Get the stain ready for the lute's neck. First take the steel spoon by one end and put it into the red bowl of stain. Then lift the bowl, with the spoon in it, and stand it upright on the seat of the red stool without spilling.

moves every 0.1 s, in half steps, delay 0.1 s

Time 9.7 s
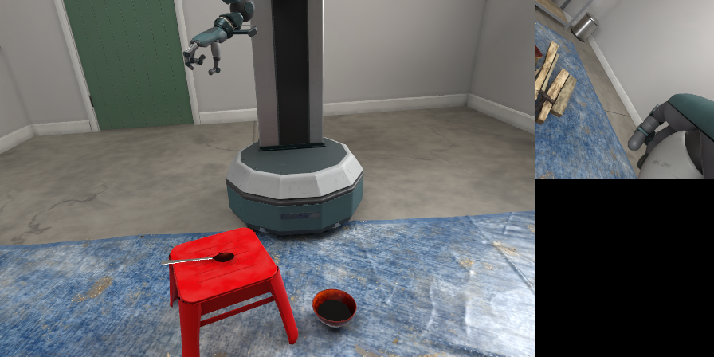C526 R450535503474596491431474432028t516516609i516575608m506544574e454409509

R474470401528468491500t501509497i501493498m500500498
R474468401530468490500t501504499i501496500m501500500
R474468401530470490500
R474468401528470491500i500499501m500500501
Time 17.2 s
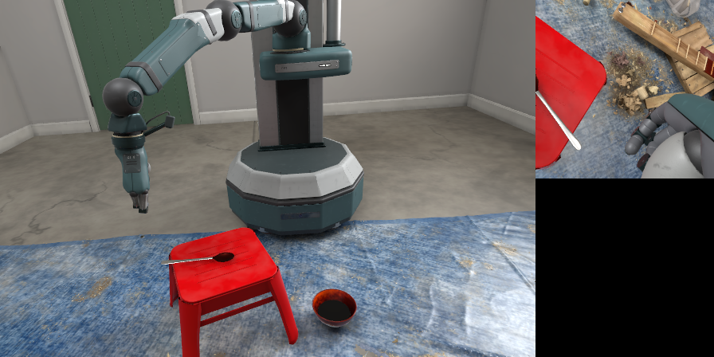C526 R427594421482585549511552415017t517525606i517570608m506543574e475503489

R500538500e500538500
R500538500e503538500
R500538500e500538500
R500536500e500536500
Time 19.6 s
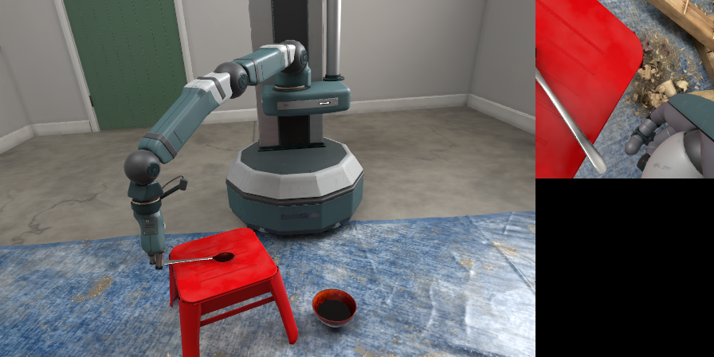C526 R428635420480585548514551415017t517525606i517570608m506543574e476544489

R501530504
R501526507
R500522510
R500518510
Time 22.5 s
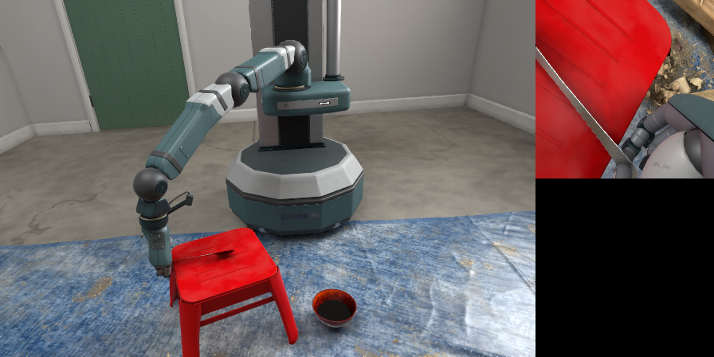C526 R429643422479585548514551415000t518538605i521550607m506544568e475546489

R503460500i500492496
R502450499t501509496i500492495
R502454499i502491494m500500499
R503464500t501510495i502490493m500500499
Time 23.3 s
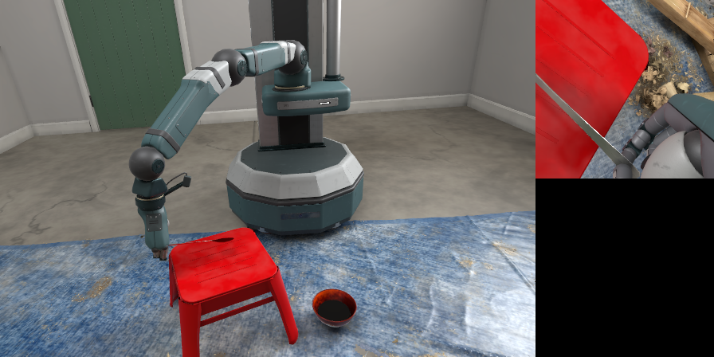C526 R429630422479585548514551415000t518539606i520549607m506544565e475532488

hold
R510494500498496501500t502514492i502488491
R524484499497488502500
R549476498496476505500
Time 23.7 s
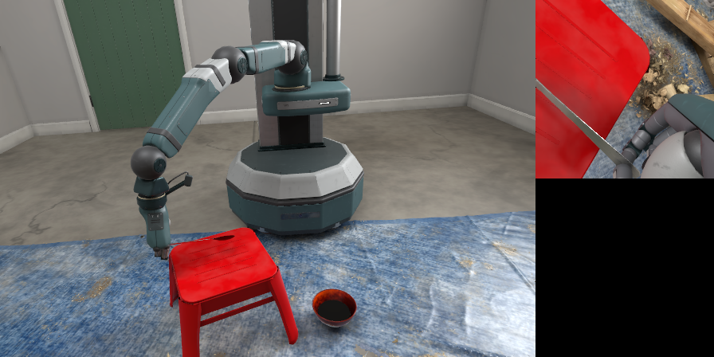C526 R432629422476586546517550415000t518539606i520549607m506544564e476527488

R575472495493464508500
R593472496493456511500
R605478495491452512500
R612486494491450512500
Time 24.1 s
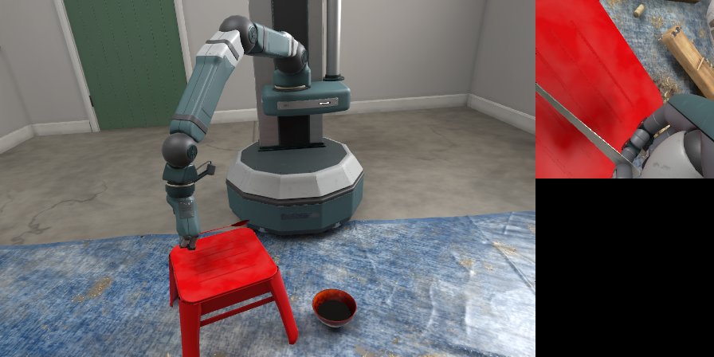C526 R450623420457585530539548421000t518539606i520549607m506544564e487508487

R614492493491450512500
R614498493493450513500
R611502493491450515500
R611506493491448515500
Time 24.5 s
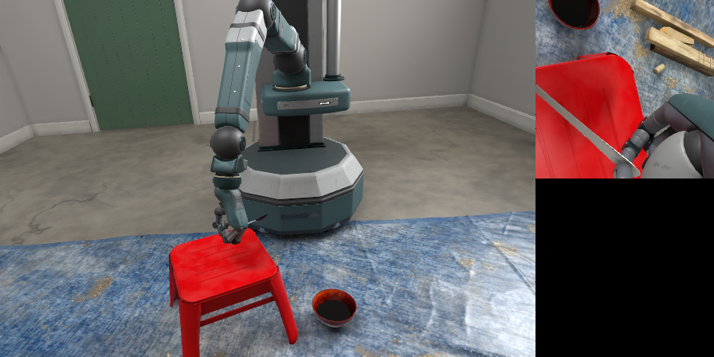C526 R473622418441581504562548438000t518539606i520549607m506544564e500498487

R611510493491450515500
R611514493488450514500
R611518493488450514500
R609518491488450514500
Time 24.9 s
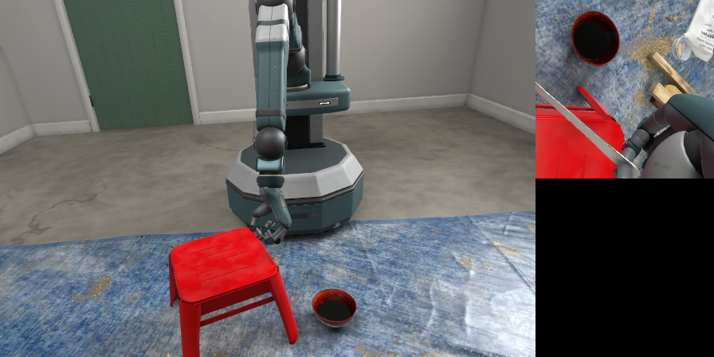C526 R496625415437573474576552460000t518539606i520549607m506544564e512496485

R608520492487450515500
R606524494487452515500
R606528494487452515500
R605530492485452517500
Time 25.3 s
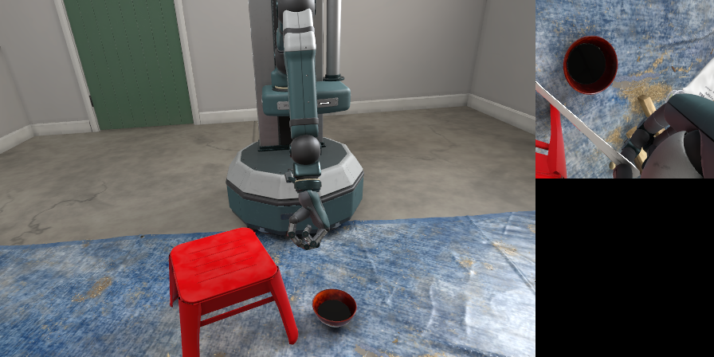C526 R519629412443561445579559484000t518539606i520549607m506544564e524500483

R602532492485454517500
R602534492484456515500
R602538492482456516500
R599542491482456516500
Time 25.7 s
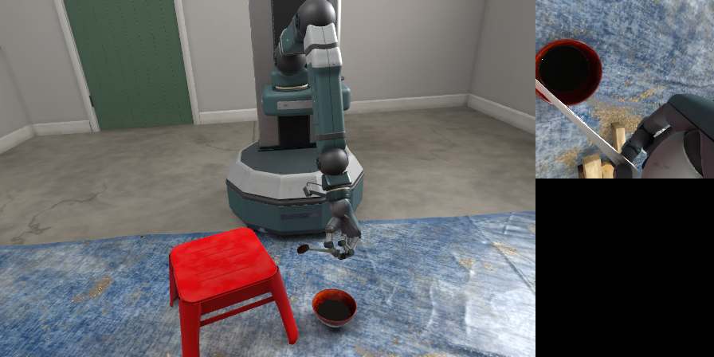C526 R541637410460546421573568503000t518539606i520549607m506544564e536509481

R597546491482458516500
R589550491482462516500
R577550491483468513500
R561542494486474511500
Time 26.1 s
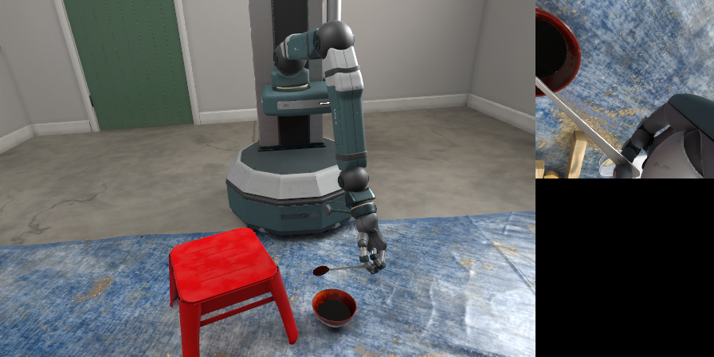C526 R560646407480531407562577512000t518539606i520549607m506544564e546523480

R540532497491482507500
R522520498495490504500
R511508501
hold
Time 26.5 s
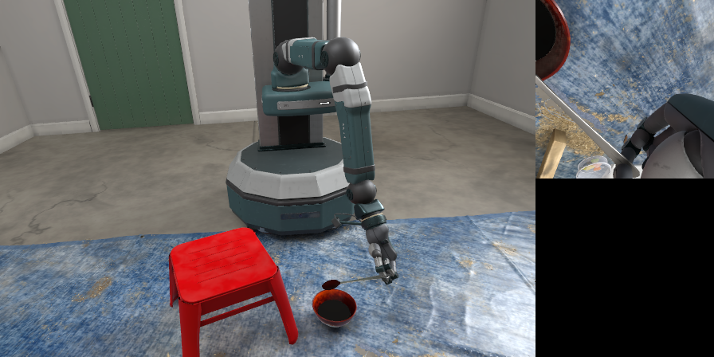C526 R566651406487526404558580514000t518539606i520549607m506544564e549529480

hold
hold
R503514490497500500500
R505528484493500498500
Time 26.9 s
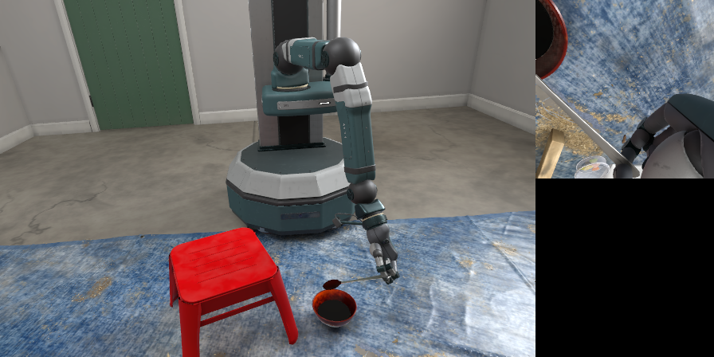C526 R567652405487525404558580513000t518539606i520549607m506544564e549531480

R504542482493500498500t503514492i502488492m500501499
R502548483493500498500
R498550491
R494546499499500498500
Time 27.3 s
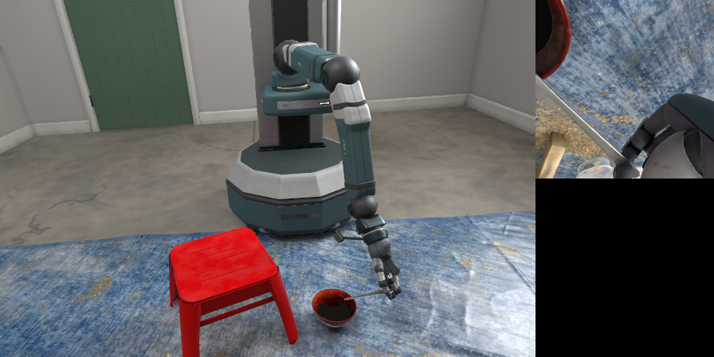C526 R567662402487521403559580509000t518539606i520549607m506545563e549543480

R494536502
R497526502500500500500
R498518501
R500516503
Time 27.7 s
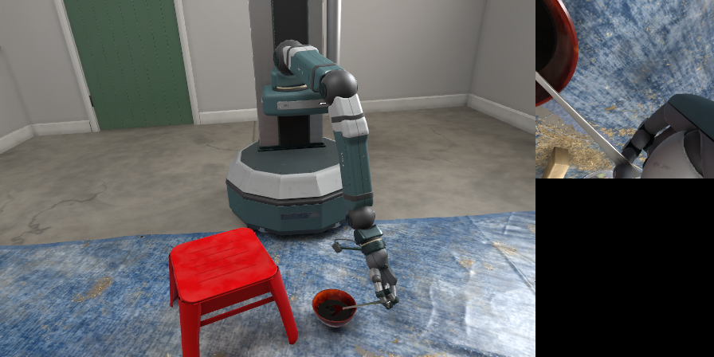C526 R566668402486521403560580509000t518539606i520549607m506545563e548550481

R500508500
hold
hold
hold
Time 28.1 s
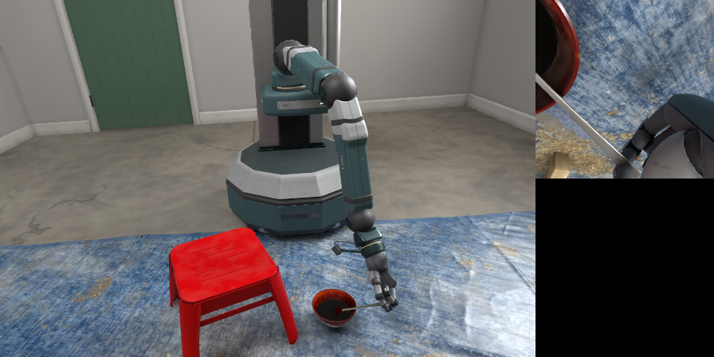C526 R566669402486521403560580509000t518539606i520549607m506545563e548551481

Rt503511494i502491495
Rt501504498i501497498
Rt500499500i500501500
Rt500497500i500503500
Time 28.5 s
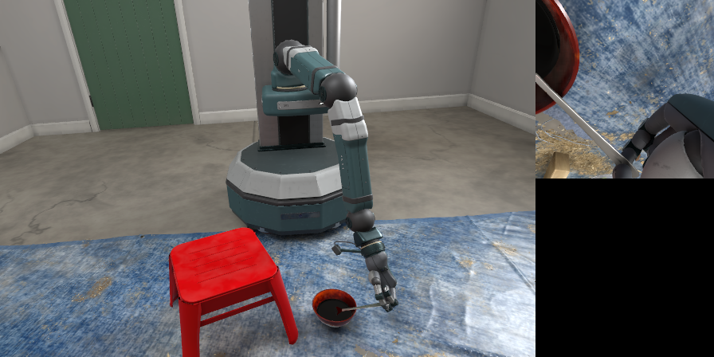C526 R566669402486521403560580509000t518538606i520551608m506545563e548551481

Rt500495500i500504500
Rt499486500i498517500m500499505
Rt499489500m500498507
Rt500495501i498510500m500498507
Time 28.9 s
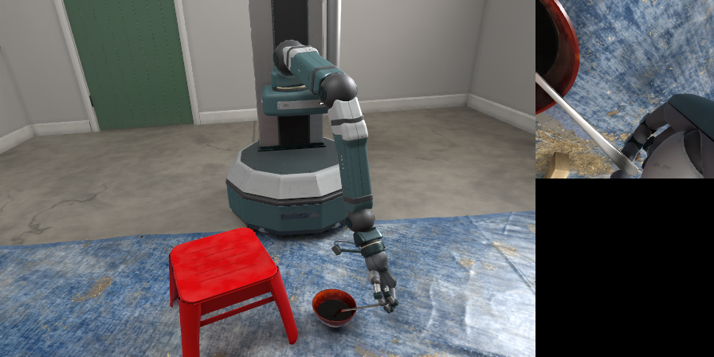C526 R566669402486521403560580509013t517527606i518565608m506544567e548551481

Rm500500506
Rt500501500m500500504
R502500503m500500503
R508494514
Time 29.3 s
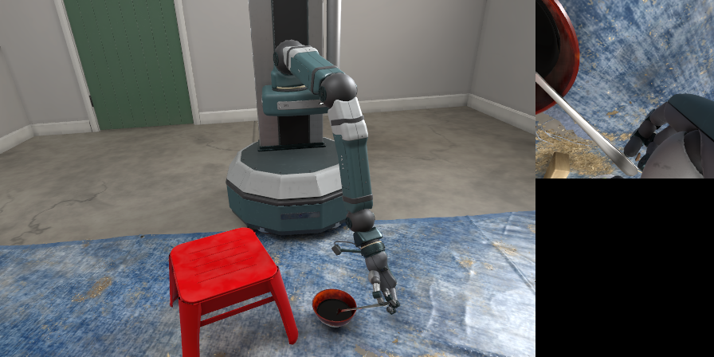C526 R566669402486521403560580509013t517527606i518567608m506543573e548551481

R512484526500500497500
R512478529504506489500
R504478525510516480500
R496478518514526472500
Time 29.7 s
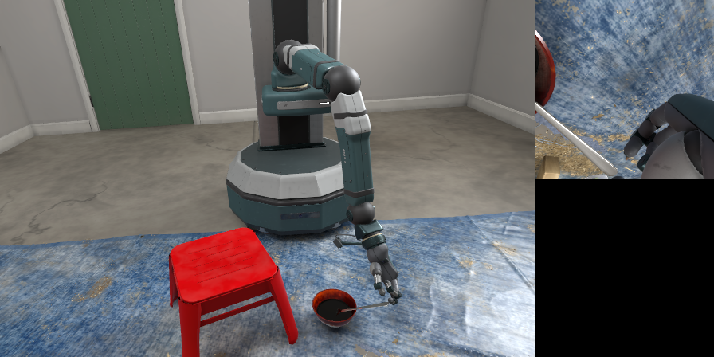C526 R568665408483526405566574508013t517527606i518567608m506543574e551544481

R488478514517534467500
R484478512520538464500
R480480510520540464500
R478482507519540465500
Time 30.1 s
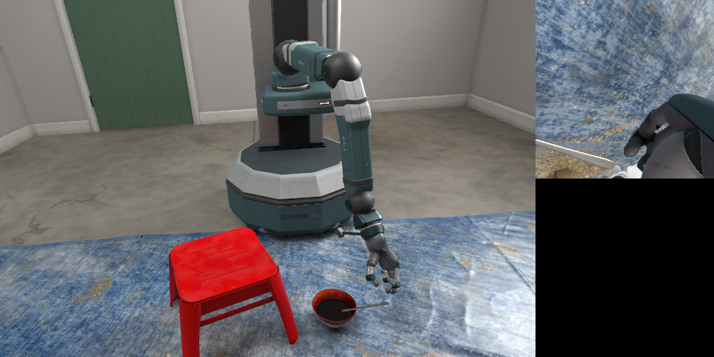C526 R565662411467545417584554496013t517527606i518567608m506543574e550536480

R478486507517542467500
R478486507516542465500
R475488507517542467500t500498500i500502500
R472490504517544467500
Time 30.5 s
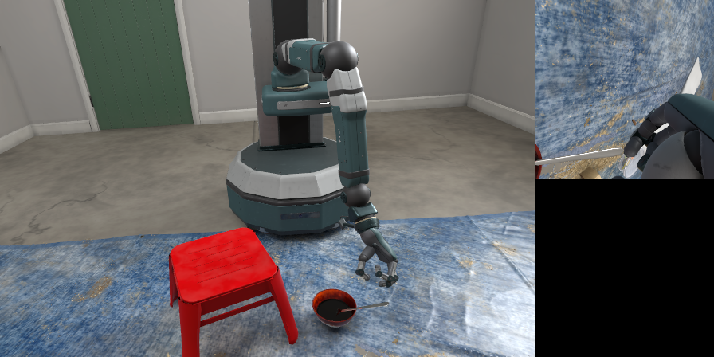C526 R560660414459562433591535477013t517527606i518567608m506543574e547531479

R472490504516544468500t499495500i499504500
R472490504513544467500
R471492505513544467500t499495500i499505500
R471496505514544469500
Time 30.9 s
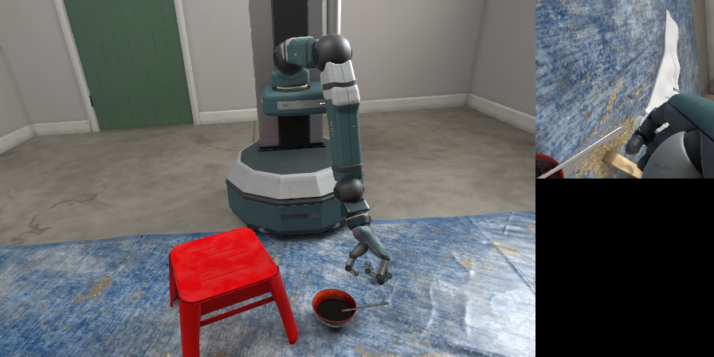C526 R553658416459581458583515447021t516522606i517572608m506543574e542526478

R471496502514546469500t500496501i500505500
R470496503513546467500i500503500
R470498503511546469500t499495501i499504500
R470500503511546469500
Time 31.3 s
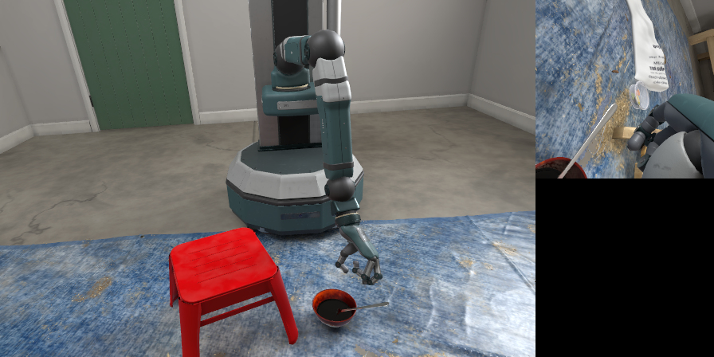C526 R547658417469593479562503422028t516518607i516577608m506543574e537524477

R470500503510546470500t499496503i499504504
R468502504510546470500t499497504i499503504
R468506504510546470500t500496505i500505507
R471508505508542474500t500496505
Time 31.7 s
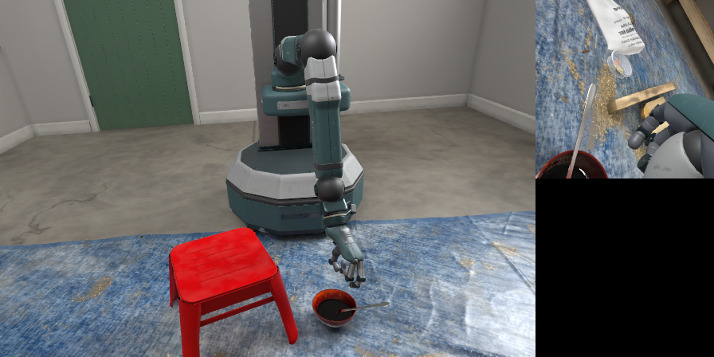C526 R541659419487599495531499405035t515513611i515582613m506543574e532523477

R475508504507536477500t500497505i500504506
R482506503505528484500t500496505i500503504
R490504500503518490500t500497504
R494502499501508494500
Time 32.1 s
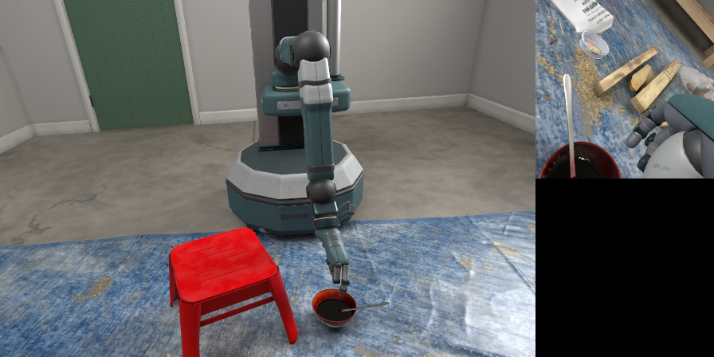C526 R538660420499600500511500401042t515508617i515587619m506543574e529524476

R497502500
hold
hold
hold
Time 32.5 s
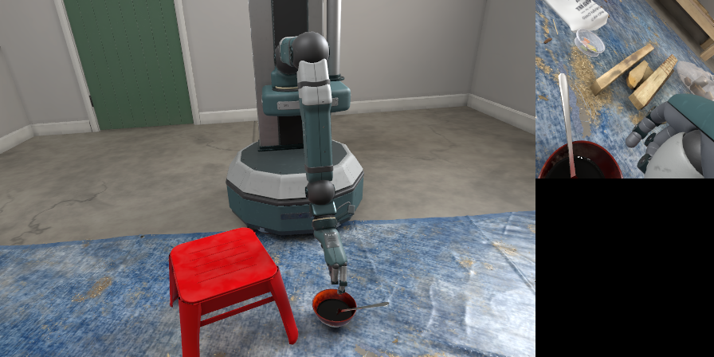C526 R538661420500600500509500400043t515507618i515587619m506543574e529524476

Rt500495501i500506500m499501505
Rt501481502i502521498m498513525
Rt501466495i504534492m497546540
Rt500464487i506535488m498577529
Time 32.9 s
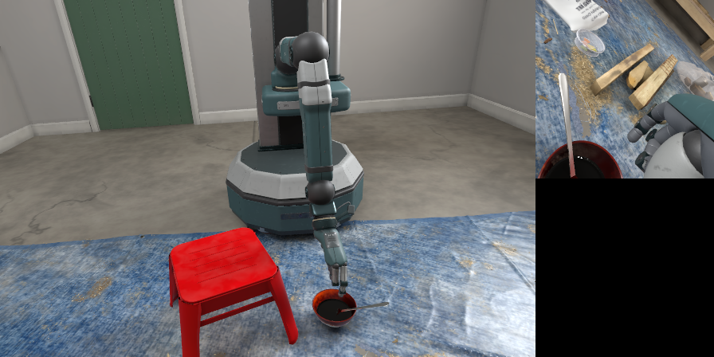C526 R538661420500600500510500400078t516489620i517607617m505556600e529524476

Rm500574508
Rt499489491
Rt500497496
hold
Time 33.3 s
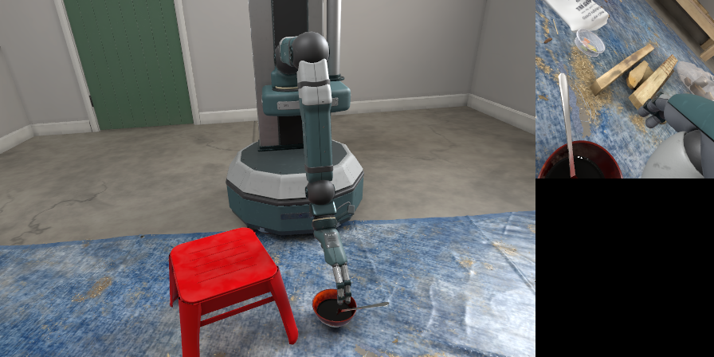C526 R538661420500600500510500400096t515465607i521629607m504628610e529524476

R500502500t500499499m500501499
R500516500
R501534502
R501550502
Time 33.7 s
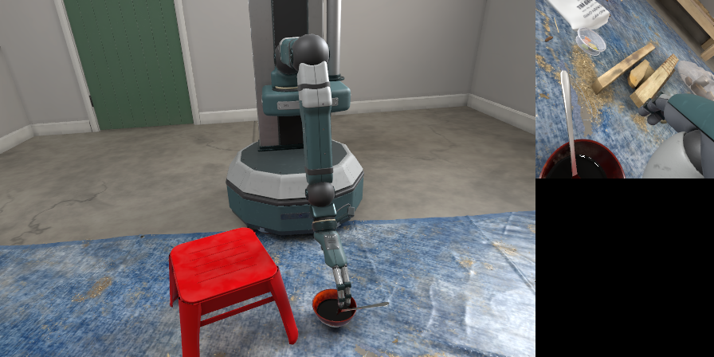C526 R538664420500600500510500400096t515464606i521629607m504630608e529528476

R500558500
R498552501
R500540503
R499534506
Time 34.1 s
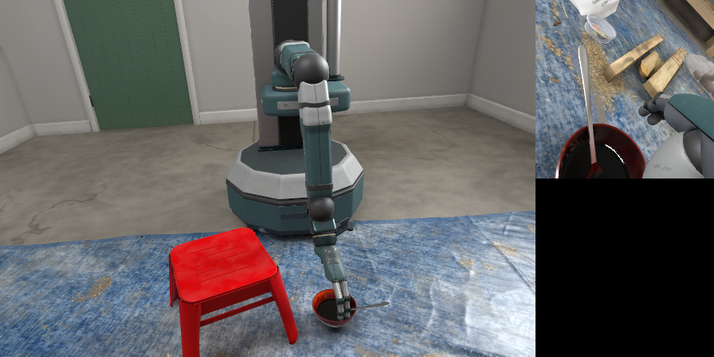C526 R538675420500600500510500400096t515464606i521629607m504630608e529539476

R499532506
R499528506
R499522506
R498514504
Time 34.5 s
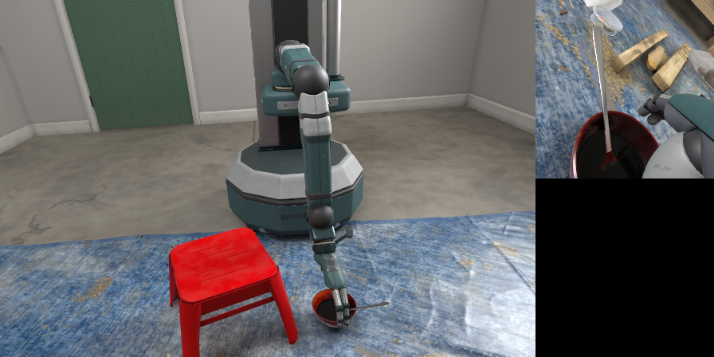C526 R538681421500600500510500400096t515464606i521629607m504630608e529545476

hold
hold
hold
Rt500508508i500489510m500488510
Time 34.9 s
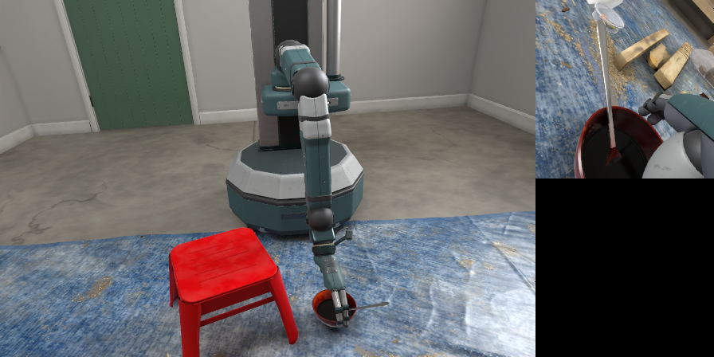C526 R538682421500600500510500400096t515464606i521629607m504630608e529545476

Rt500512510
Rt500511509i500487510m500488510
Rt500509505i500499499m500503497
Rt500506503
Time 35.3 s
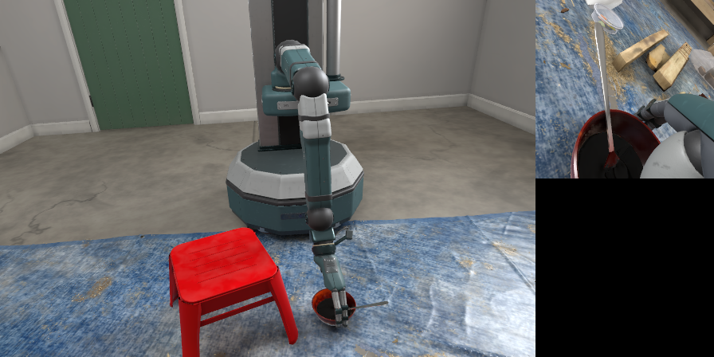C526 R538682421500600500510500400096t515476616i522619616m504619618e529545476

Rt500504502
Rt500504502
Rt500504503
Rt500506504i500501500
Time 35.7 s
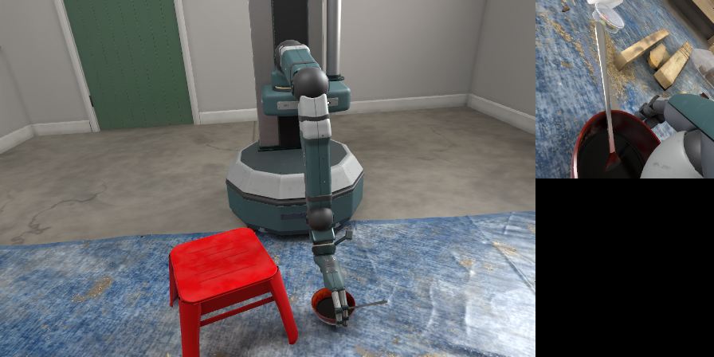C526 R538682422500600500510500400096t515481619i522623613m504626612e529545476

hold
Rt500508503
Rt500505502i500499501
Rt500509503i499496502m500498501
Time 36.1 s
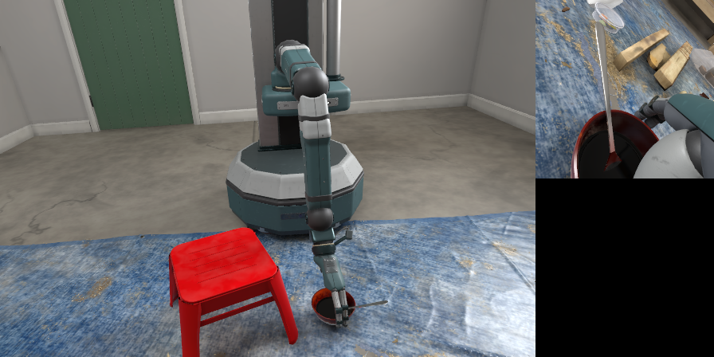C526 R538682422500600500510500400096t515487623i522623613m504626612e529545476

hold
Ri500496502m500497501
Rt500507502i500494504m500496503
Rt500507502i500493504
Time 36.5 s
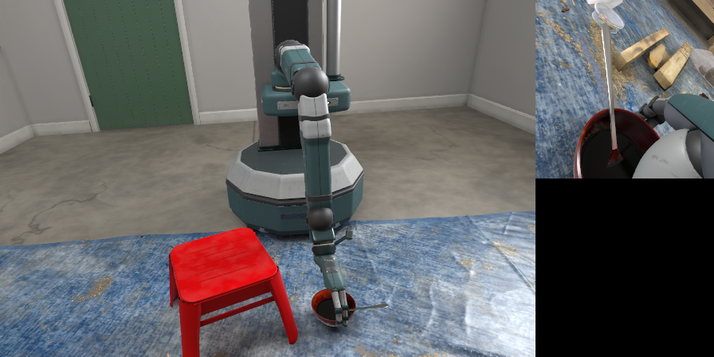C526 R538682421500600500510500400096t515491624i521623613m504623614e529545476

Rt501508502i500492504m500497502
Rt501510502i500491504
Rt501511503m500497501
Rt501512503i499491504
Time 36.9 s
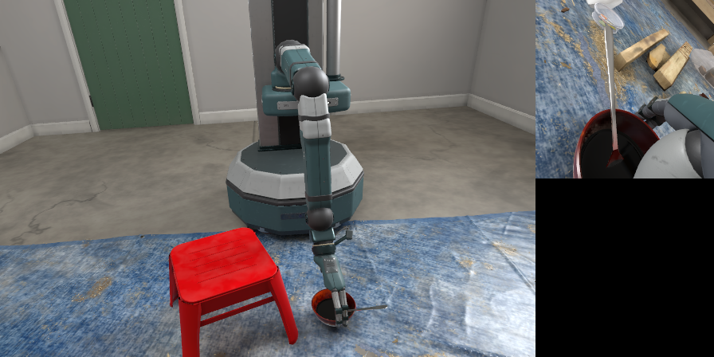C526 R538682421500600500510500400096t515491624i522621614m504622615e529545476

Rt501513503
Rt501516504i499490505
hold
Rt501517503i500489505m500497501
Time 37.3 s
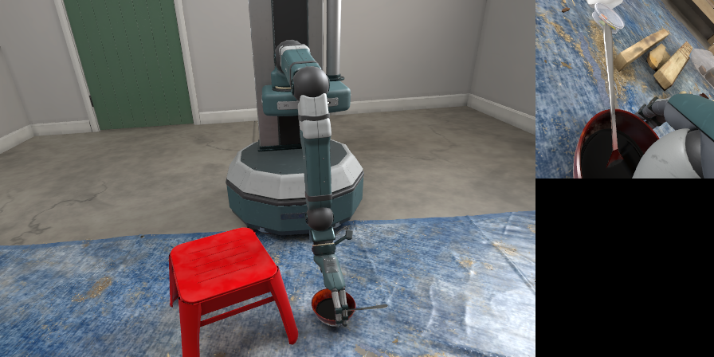C526 R538682422500600500510500400096t515491624i521621614m504622615e529545476

Rt501519504i499488505m500496501
hold
Ri499487505
R500496500
